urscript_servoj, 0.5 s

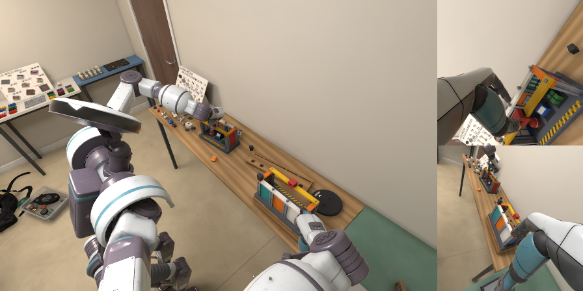R joints 71 122 -50 116 141 -56 -57, 430 -568 343, 0 0 -100, 71 70 0, 119, tips 21 -14 152, 30 130 154, 6 130 154. L joints 128 52 -111 121 40 -90 65, 715 285 203, 7 53 -84, -100 0 -9, 25, tips 22 -26 153, 22 -90 154, 8 -54 92. Torso joints 445. Camera 105 -689 1065, 39 62 -68, 78 -61 -11
servoj([1.2418, 2.1298, -0.8647, 2.0176, 2.4550, -0.9797, -0.9867]) # right
rq_move(0) # right
set_thumb([0.021, -0.014, 0.152]) # right
set_index([0.030, 0.130, 0.154]) # right
set_middle([0.006, 0.130, 0.154]) # right
servoj([2.2351, 0.9058, -1.9397, 2.1128, 0.6894, -1.5658, 1.1332]) # left
rq_move(200) # left
set_thumb([0.022, -0.026, 0.153]) # left
set_index([0.022, -0.090, 0.154]) # left
set_middle([0.008, -0.054, 0.092]) # left
set_torso([0.445])

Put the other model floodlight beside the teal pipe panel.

servoj([1.2392, 2.1279, -0.8672, 2.0183, 2.4522, -0.9769, -0.9864]) # right
set_middle([0.006, 0.130, 0.155]) # right
servoj([2.2393, 0.9464, -1.9088, 2.0724, 0.7918, -1.2347, 0.8040]) # left
rq_move(201) # left
set_index([0.022, -0.090, 0.155]) # left
set_middle([0.008, -0.055, 0.093]) # left
set_torso([0.447])
